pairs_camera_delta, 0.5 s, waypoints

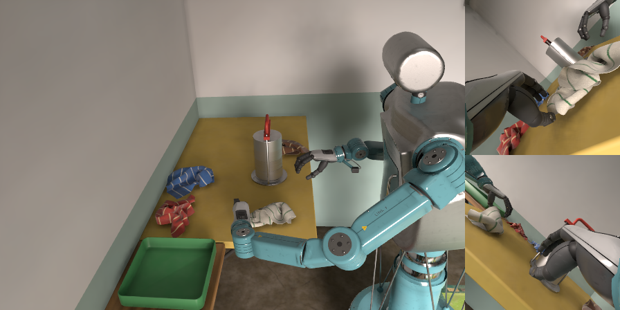R 275 70 1485, -61 71 36, -79 -51 -33, 37, tips 15 21 124, 21 73 125, 4 73 125. L 27 212 1311, -7 33 94, 9 94 -32, 39, tips 15 -20 124, 21 -74 125, 4 -74 125. Base. Camera 865, -8 -87 -48

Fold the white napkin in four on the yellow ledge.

R: position x=+0 y=+0 z=+0 grip=+1 thumb thumb_x=-1 thumb_y=+0 thumb_z=+0 index index_x=+0 index_y=+0 index_z=+0 middle middle_x=+0 middle_y=+0 middle_z=+0 | L: position x=-1 y=-10 z=+23 rotation rx=-0.1 ry=-0.1 rz=+0.1 grip=-1 thumb thumb_x=+1 thumb_y=-1 thumb_z=+0 index index_x=+0 index_y=+1 index_z=+0 middle middle_x=+0 middle_y=+1 middle_z=+0 | base forward=+0 left=+0 turn_left=+0.0
